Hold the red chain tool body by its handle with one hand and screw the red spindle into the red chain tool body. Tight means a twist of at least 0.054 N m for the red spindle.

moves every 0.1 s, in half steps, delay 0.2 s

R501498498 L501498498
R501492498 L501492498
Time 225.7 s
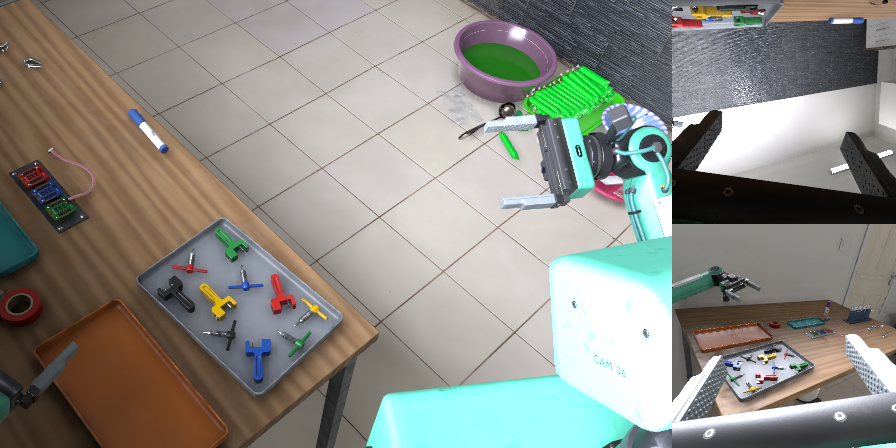C550 R570661418401508486484467593110e656704351 L419694362543511589415473545110e460717255

R501478498e499482502 L501478498e499482502
R501464498e498464500 L501464498e499464502
R501456498e498456500 L501456498e499456502
R501458498e498458500 L501458498e499458502
R502466500e498464500 L502466500e500464502
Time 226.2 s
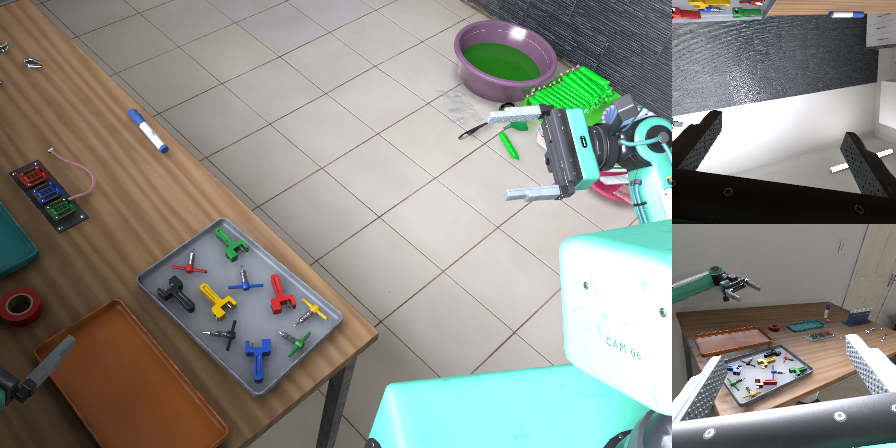C550 R570654418401508486484467593110e656698352 L419687362544511589415473545110e460711255

R502482500e500480500 L502482500e500480502
hold
hold
hold
hold
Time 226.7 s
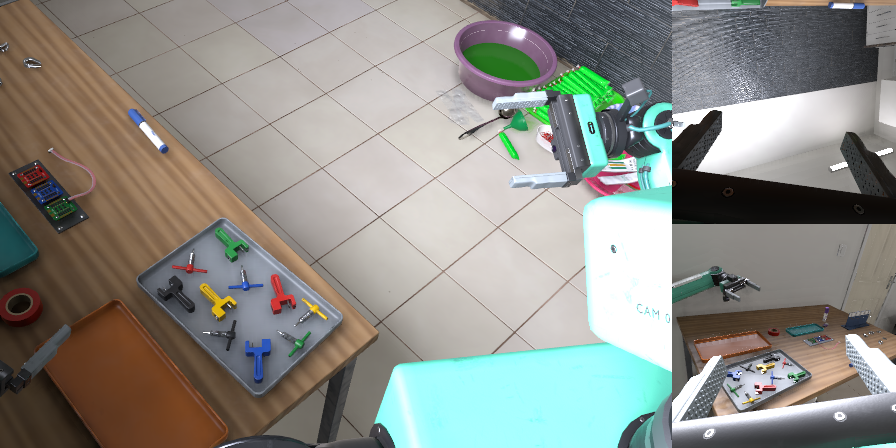C550 R570650418401508486484468593110e656693351 L419683362543511589415473545110e461706255

R482514494494508491497 L515504517494496500496
R458534490485516481493 L531514540485492500493
R439554487479524472500 L544524559479488497500
R428566485473530466497e501502496 L551530572472486497496
R424570486470536464500e490504501 L557532576470484497500
R422572485473540466497e477506506 L557534576470482497496
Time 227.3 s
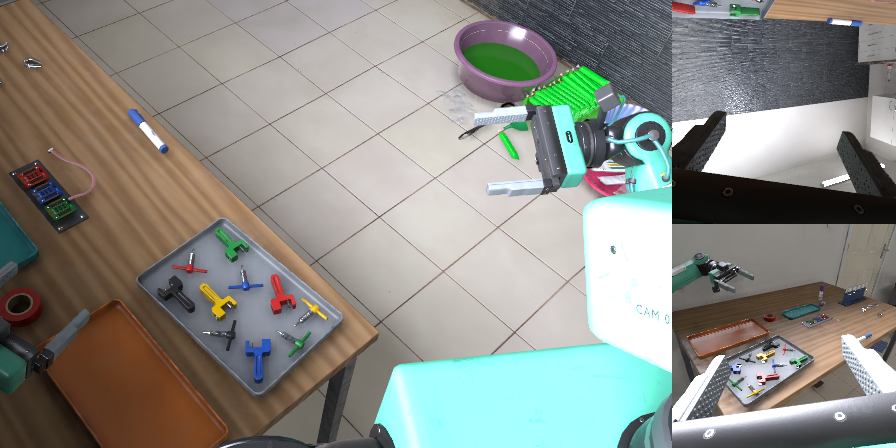C550 R559659416403523498494482598100e658694350 L426687372538522590412480542099e461707257

R424572484473542468500e458514506 L556536575472480497500e513514550
R426570484474544470496e437520506 L556536575473480499497
R426572484476546471500e419526500 L556540575473478499500
R428570485479546474500e405528493 L556542573475478498500
R430570485481550476500 L555546569475478498500
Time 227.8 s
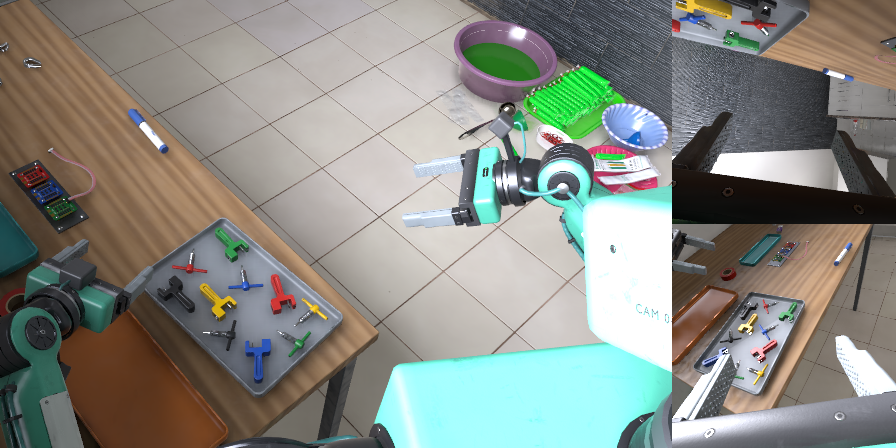C550 R537679412419554523531505595093e644698351 L441697394523545586405493529092e464710271

R432570484483552475500 L552548567475478498500
R440562484487546481500e407516484 L543548555477480500500e576512582
R447554485490540484500e461476543 L536548544482482501500e600512578
R453552485490540486500e504422614 L534546537484484500500e602504569
R456560489492544485500e494392638 L525542525486488502500e581498552
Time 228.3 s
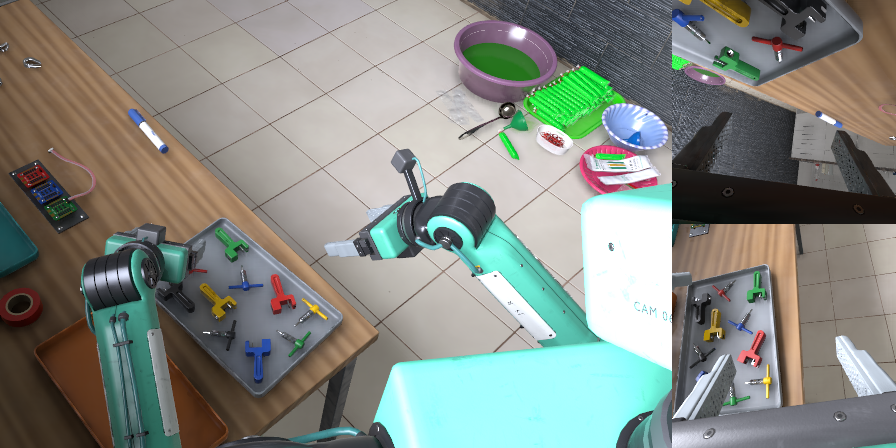C550 R518698408447573543570509571093e621701351 L454711412508564577401499510092e483714292

R458568490494546485500e453400609 L513536511490490501500e562496532
R466558490495540487500e440432563 L504524501e535498518
R479542491498530490500e448462530 L500506498498498500500
R493524496499516496500e470482512
hold
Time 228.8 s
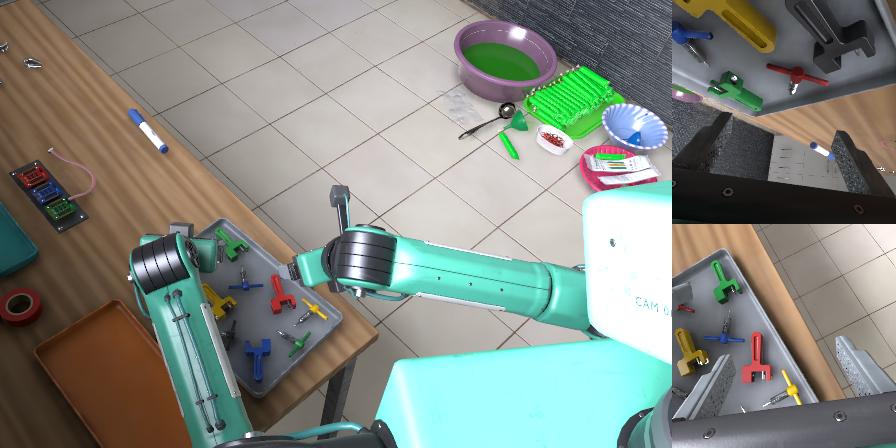C550 R507714406477580555592501538093e611680374 L458721417501571571400500501092e497713300

R504498499498500500500
hold
L501498498
hold
L503496497
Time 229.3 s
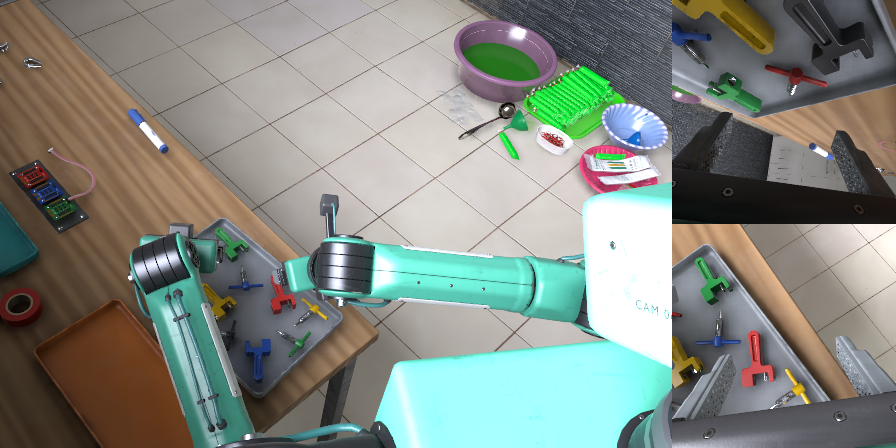C550 R506716406480581555594500534093e610680375 L458721417501571571400500501092e497713300

R501496498
L501496498
hold
R501498498
hold
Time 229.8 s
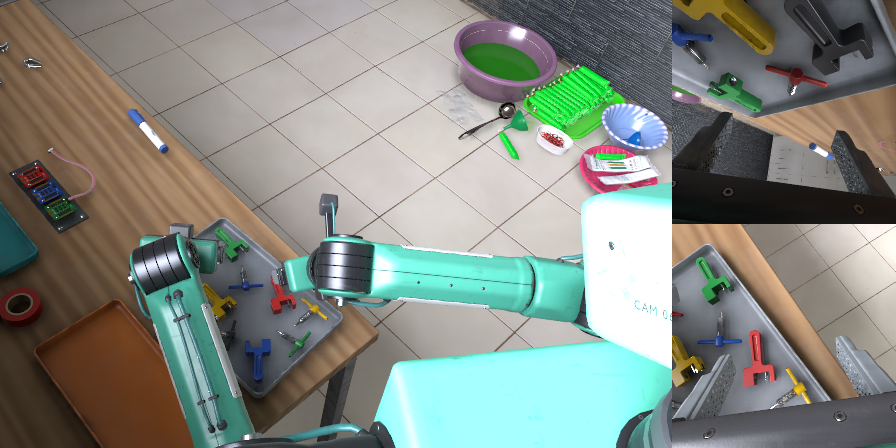C550 R506716406480581555594500534093e610679375 L458721417501571571400500501092e497713300

L502500500500500500460
L501504504500498500460
L500506506500498500460
L498508509500498500460
L498512509502498500475
L500514506
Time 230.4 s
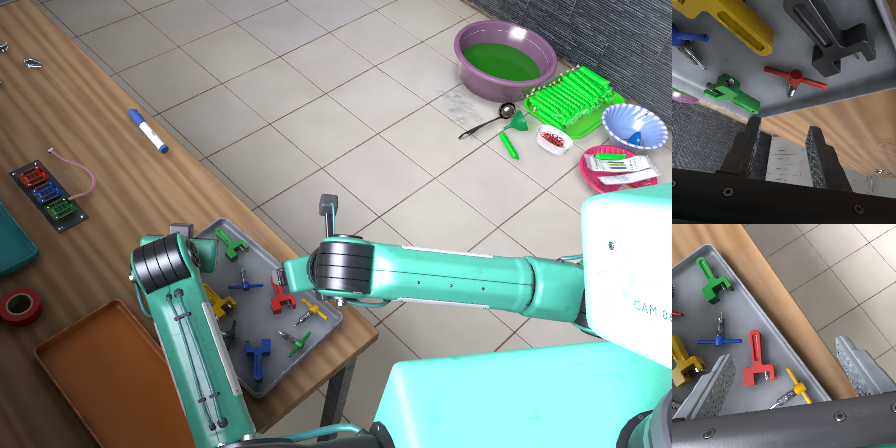C550 R506716406480581555594500534093e610680375 L458722418500571571400500500022e497713301

L501516504
L500522502
L502524500
L501520498
L501514498
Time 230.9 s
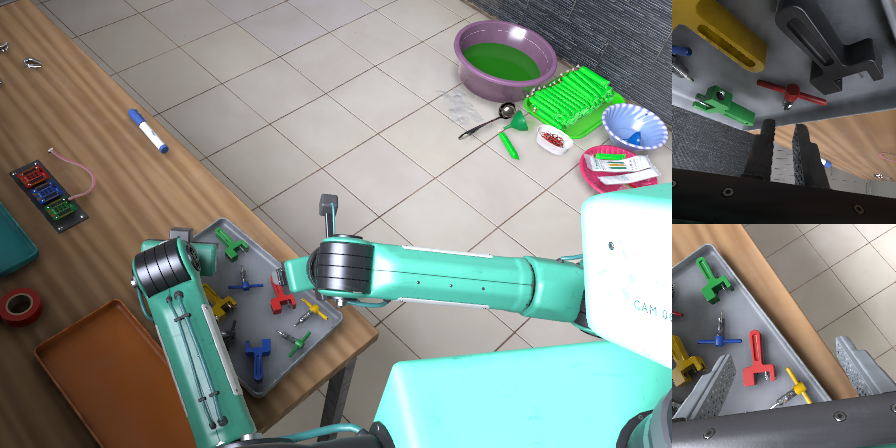C550 R506716406480581555594500534093e610680375 L457728420500570571400500499017e498713301

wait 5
L502496500
hold
hold
hold
L502500500
L502504500
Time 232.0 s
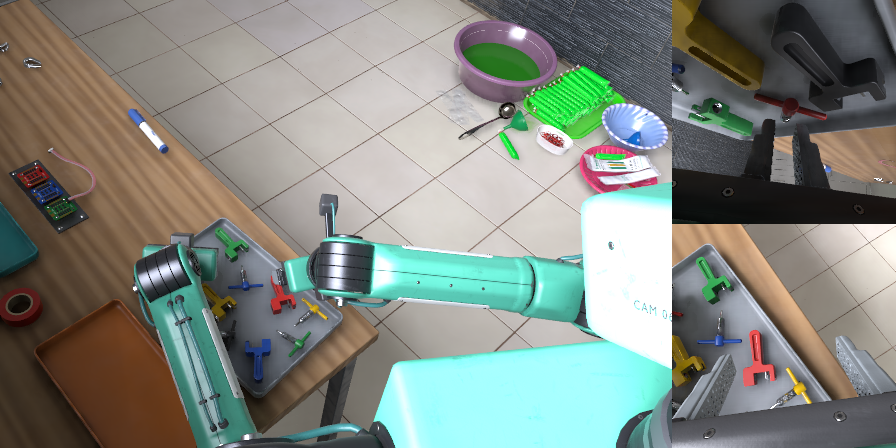C550 R506716406480581555594500534093e610680375 L457730420500570571400500499017e498713300

L501506498
L503506497
L503506497498500500500
L501506498
L502506500
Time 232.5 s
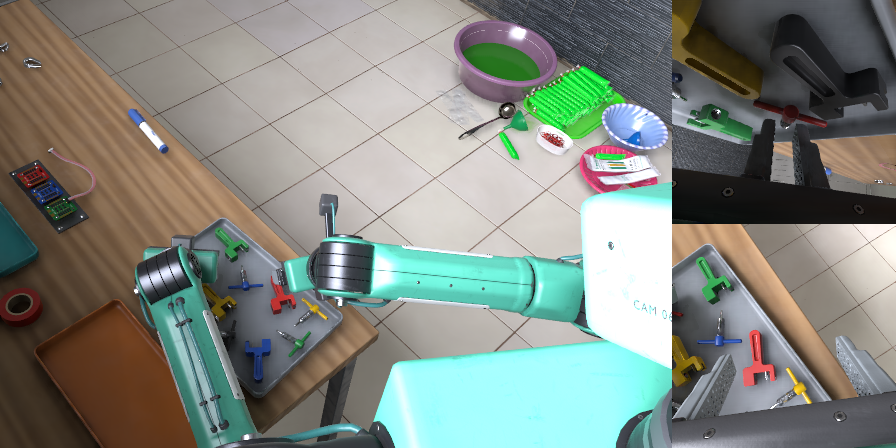C550 R506716406480581555594500534093e610680375 L457732420500571571400500499017e498713300

L502506500e493500498
L501506498
L501498498
hold
hold
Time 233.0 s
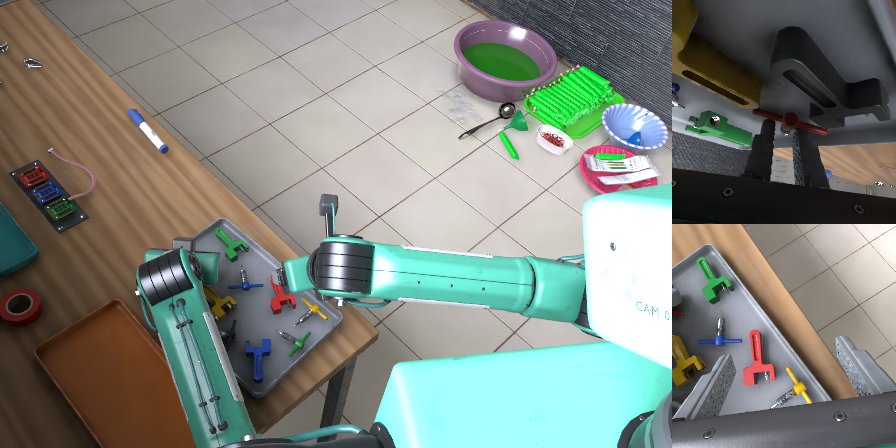C550 R506716406480581555594500534093e610679375 L458733420500571571400500499017e498713300

hold
hold
hold
L500498500500500502483
hold
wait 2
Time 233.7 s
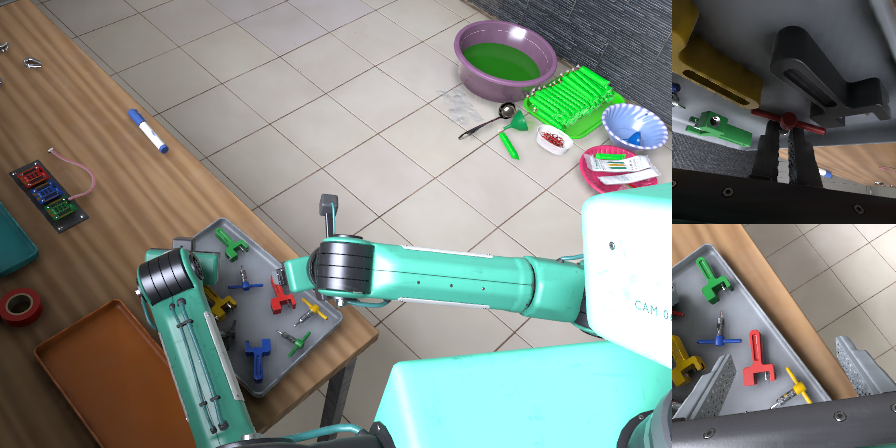C550 R506716406480581555594500534093e610679375 L458733420499571571400500499009e498713300

R497496497 L501490498
R487490491e485482514 L501464498
R477490483e475468523 L503446497501510504500
R470508479e467470517 L508452498504538517500
R470524481e468476510 L508466498510562531500
R481528488e478478510 L507472496515572535500
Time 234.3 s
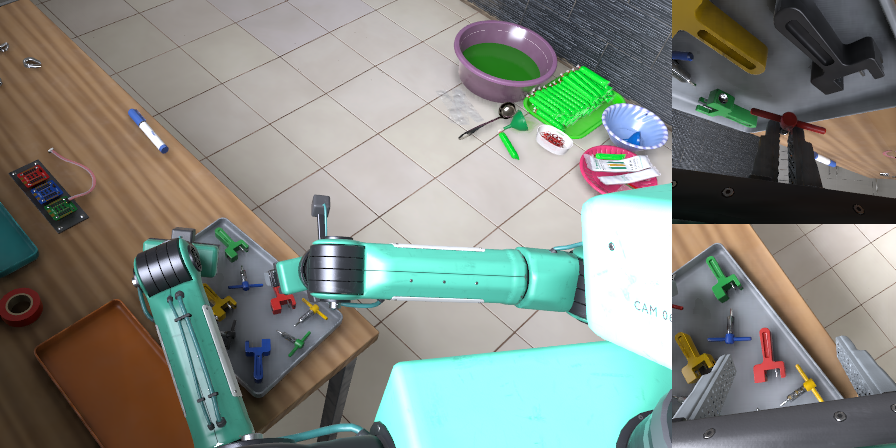C550 R501716403480581555594500534093e605675378 L458725420504570571401493512009e492713300

R495524495e490480511 L509472496518576539500
R504512499e498488507 L514474497522574540500
L516474496528572538500e418480486
L513472495532572537500
R501498498 L513472495535570539500
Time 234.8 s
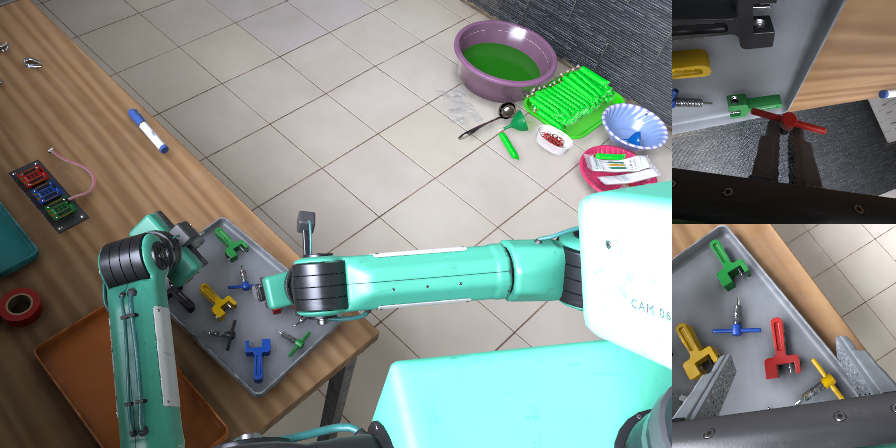C550 R499721402480581555594500534093e603671380 L461718419529562573439453564009e466710293

L513472493538566538500
L513472493542564537500
L515472494546562536500
L517472494550560535500
L516472492552558534500e485490512
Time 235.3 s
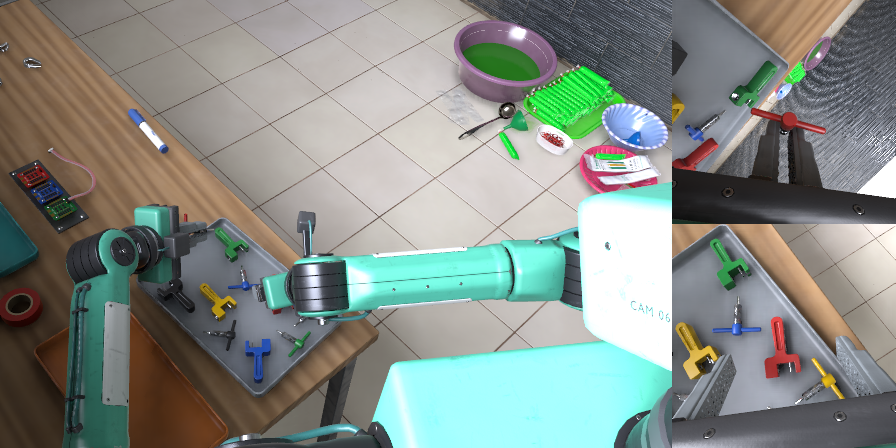C550 R499721402480581555594500534093e603671380 L465711418553550569504418556009e450703291

L516472490556554533500
L518474491560552532500
L518472491564550531500
L520474489565546529500
L520476489567544526500
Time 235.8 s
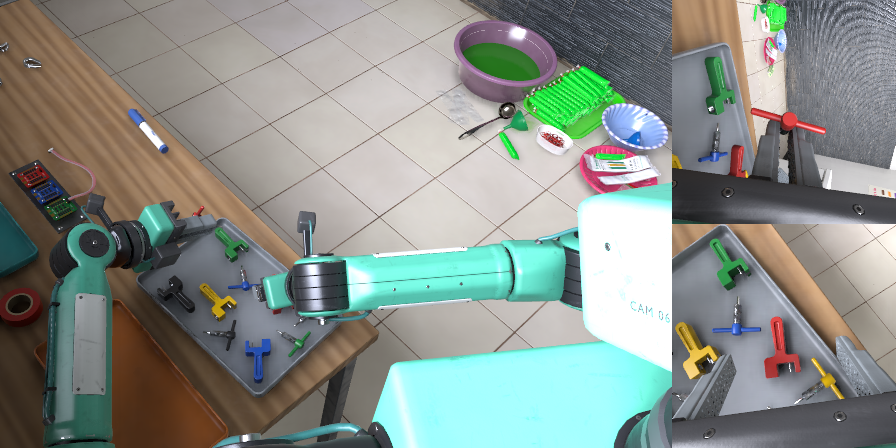C550 R499721402480581555594500534093e603671380 L469704416573534560547412492009e448701294

L520474489570542524500
L522474488574538523500
L521478486575534520500
L523478486568530518500
L527478485544518511500
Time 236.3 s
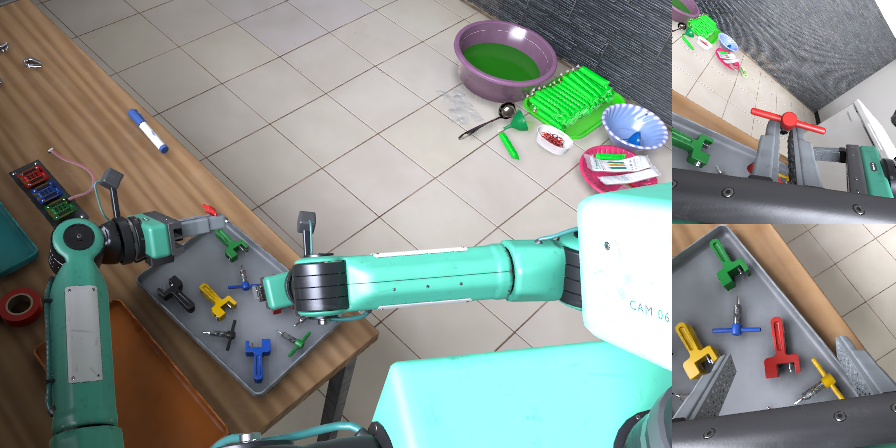C550 R499721402480581555594500534093e603671380 L474698413587515546548453425009e452702299

L529482484522508505500
L518488489
hold
hold
hold
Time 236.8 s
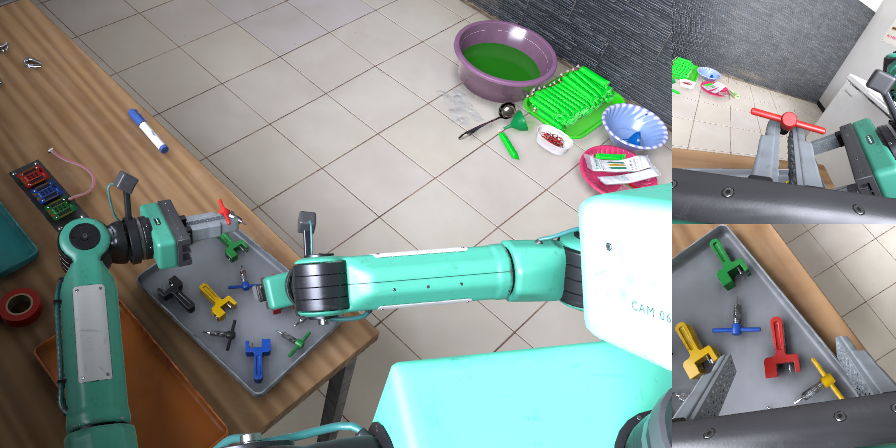C550 R499721402480581555594500534093e603671380 L478694410590510541543474413009e454703300

hold
L503498497
hold
R504498499
hold
hold
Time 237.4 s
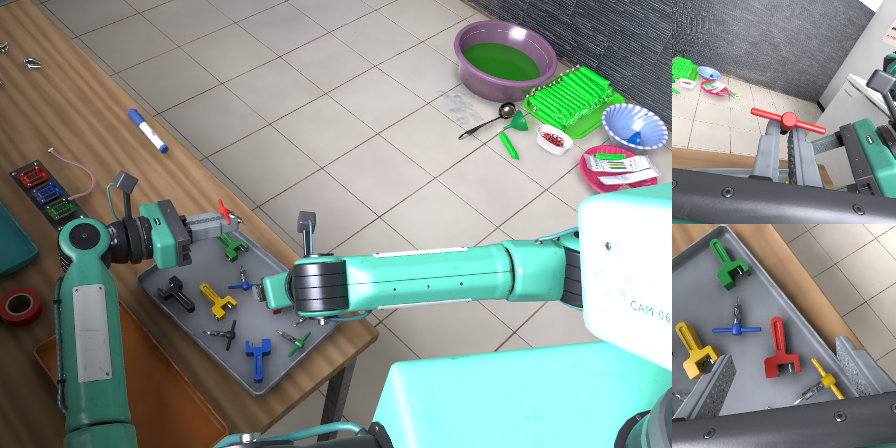C550 R499721402480581555594500534093e603671380 L478694410590510541543473414009e454703300

R493502514500500500460e488480509
R485506529500500500460e477464516
R482508534500500500460e473460517
R482510534500500500460e472464513
R484512535500500500472e474480504
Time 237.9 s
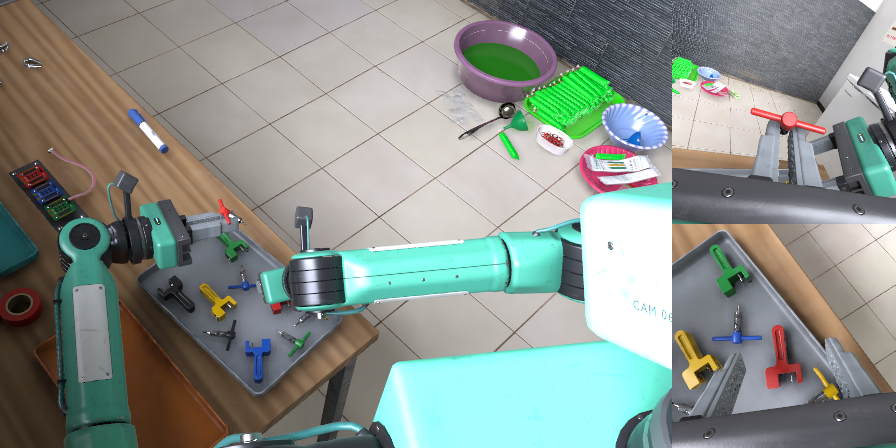C550 R496723406480581555594500534052e599665383 L478694410590510541543473414009e454703300

R485514531e477496498
R492518518
R497522505
R501522498e492504494
R503518497e491496498
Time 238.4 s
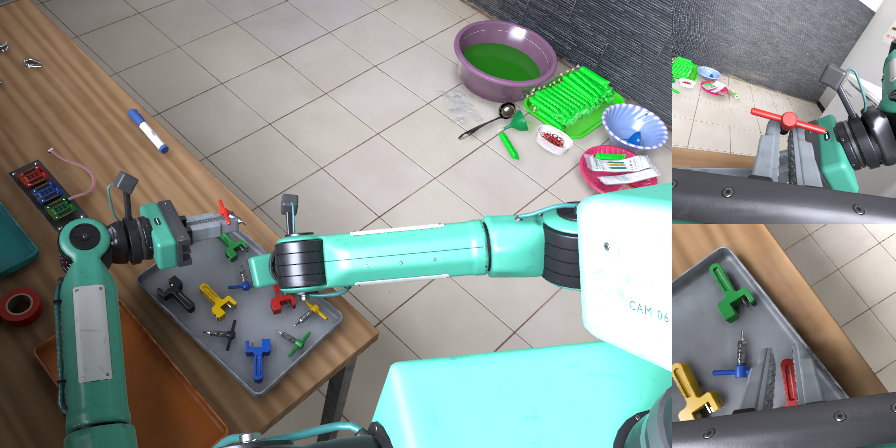C550 R492728414480581555594500534017e594663382 L478695410590510541543473414009e454703300

Re494498500
R501500498
hold
hold
R502500500
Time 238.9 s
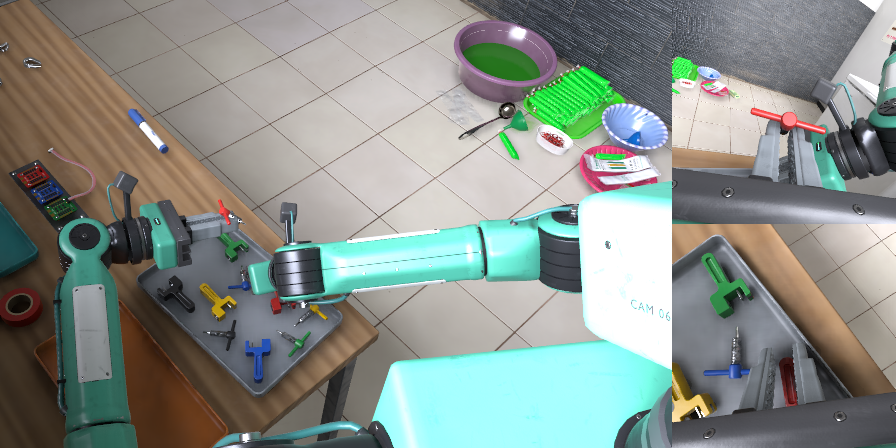C550 R492731413480581555594500534017e594663382 L478694410590510541543473414009e454703300

R502504500
R501506498
R503506497
R504506499
R502506500
R501506498
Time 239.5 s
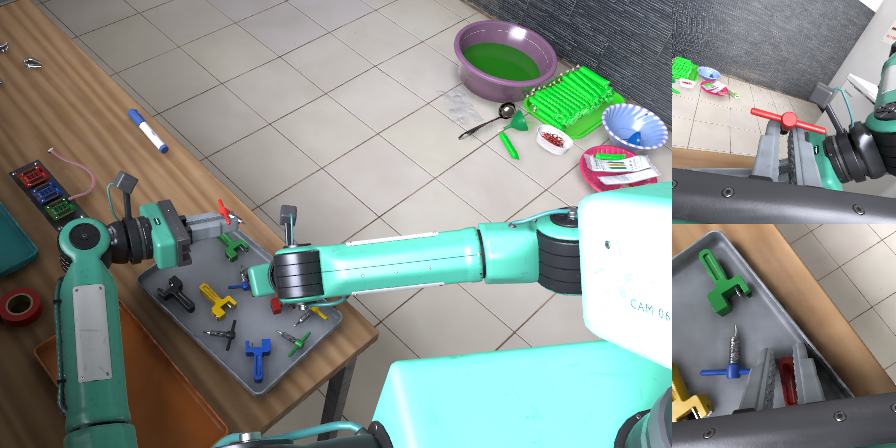C550 R492733414480581555594500534017e594664382 L478694410590510541543473414009e454703300

R501506498
R501498498
hold
hold
R504498499
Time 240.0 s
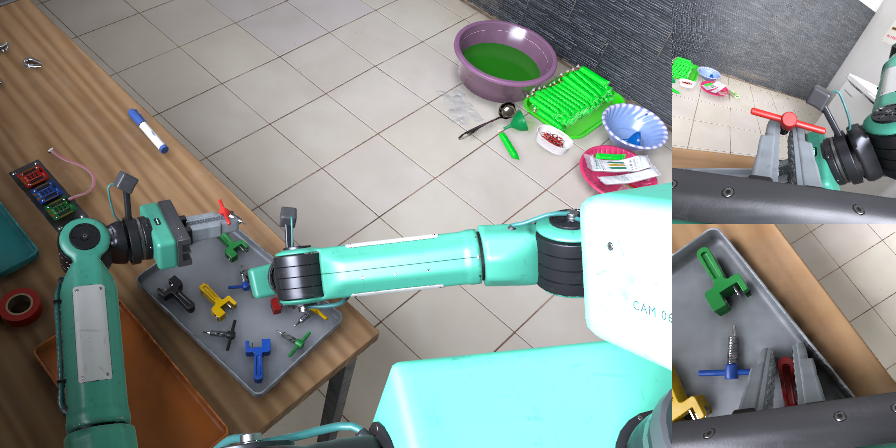C550 R492734414480581555594500534017e593664381 L478695410590510541543473414009e454703300

hold
hold
R501498498500500500483
hold
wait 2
R504490499
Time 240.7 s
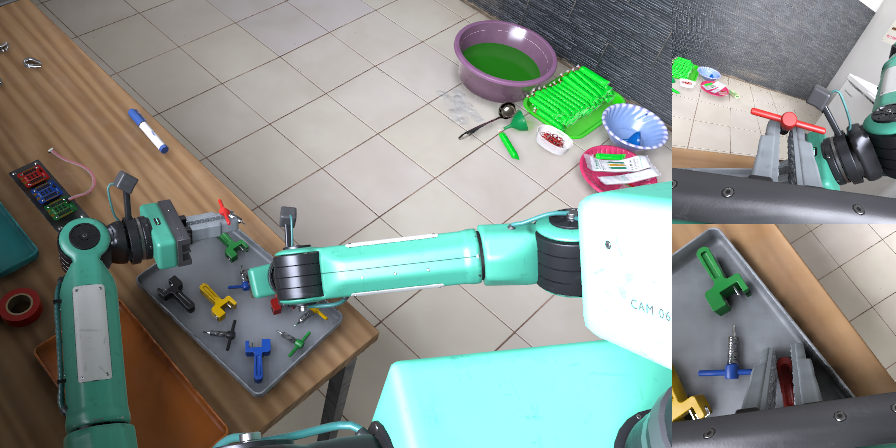C550 R492734414480581555594500534014e593664381 L478694410590510541543473414009e454703300

R504468499
R500448502498500509500
R495436505494496524500
R490430509487492538500
R489430515483490546500
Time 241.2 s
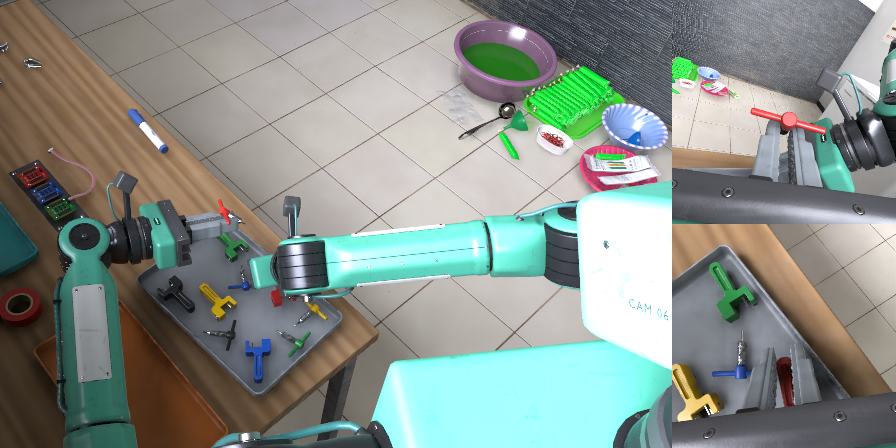C550 R492724414473580553593508535014e598662384 L478694410590510541542473414009e454703300

R488436519481490548500
R488440526479488549500e558500508
R488446532477486547500e548494509
R486452541474486546500e535488508
R489462546477490541500e518484508 L500498494504496501500
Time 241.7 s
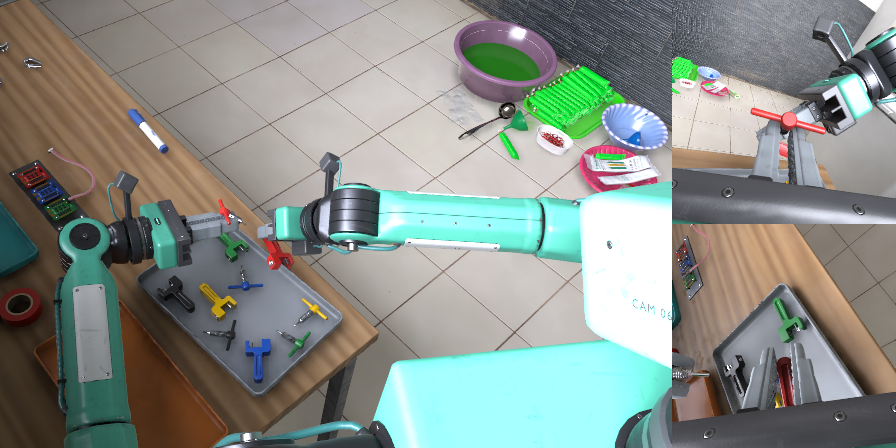C550 R488708420435568533576553538014e616661387 L478694410590510541543473414009e454703299

R493472545488494526500 L495498479514488505500
R499484535497498511500 L496498474522482507500
R500492515 L509498487522480507500
L521498501518484506500
R504498499 L516498504509490504500
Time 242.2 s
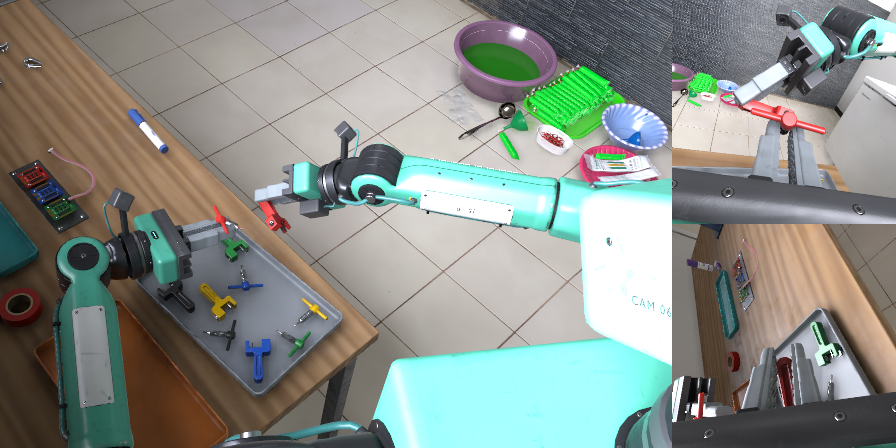C550 R486702430421557522561571535014e617658389 L478695407584508553554487417009e459707291

hold
L502498500500500500500
L501498498
hold
hold
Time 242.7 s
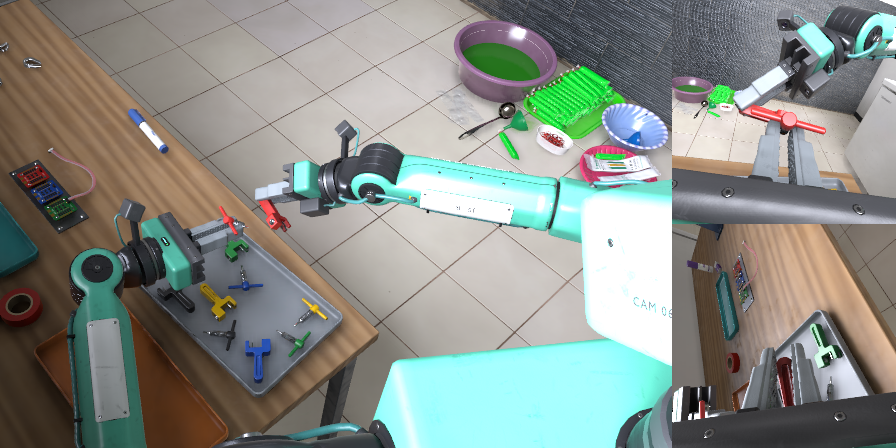C550 R486702431421557522561571535014e617658389 L480695408582507557557491419009e462708289

R503498495 L503498497
hold
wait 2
L513496501502500500500
L522494505
L531494509503498497500
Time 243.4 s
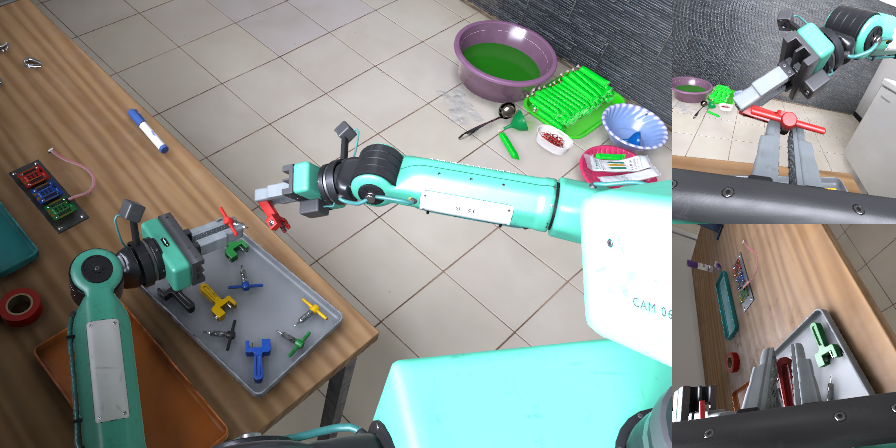C550 R486702430421557522561571535014e617658389 L480695408582507557557491419009e462708289

L536494512503498497500
L529498509503498497500
L520500505
L511500501502498500500
hold
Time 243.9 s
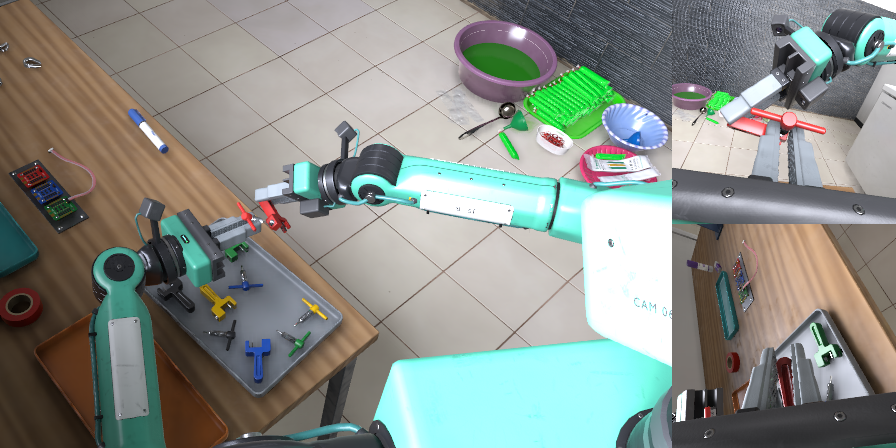C550 R486702430421557522561571535014e617658389 L487694411581503558558492419009e467710291

hold
hold
hold
L502500500499498502500
L502502501499496502500
L504502501499498502500
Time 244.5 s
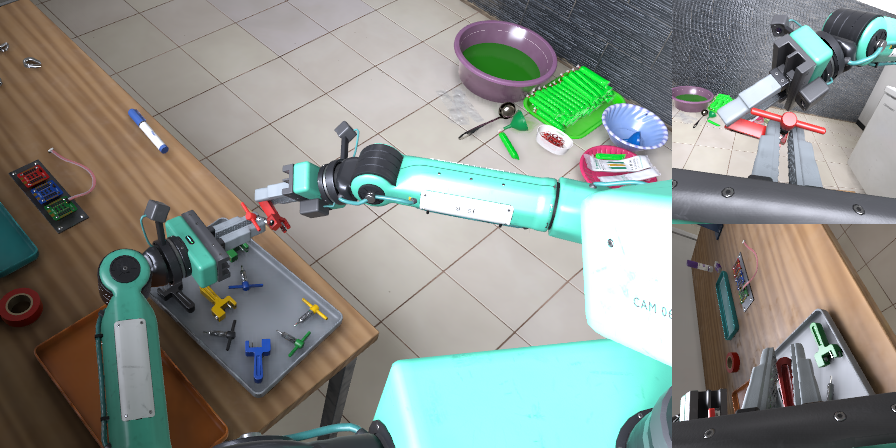C550 R486702430421557522561571535014e617658389 L488695411581503559559492420009e467710290

L506504500
L509504502
L509504502
L506504500
L506506500
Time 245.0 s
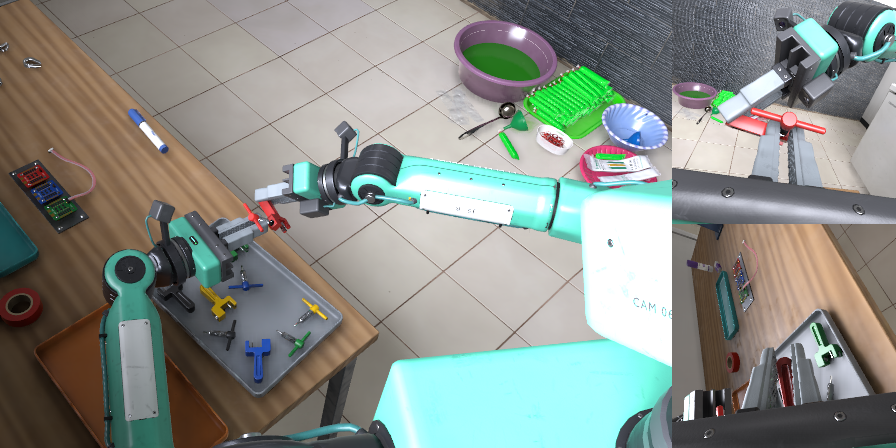C550 R486702430421557522561571535014e617658389 L489696412580505560560492420009e468710291

L506506500
L506504500
L506502500
hold
L504498501
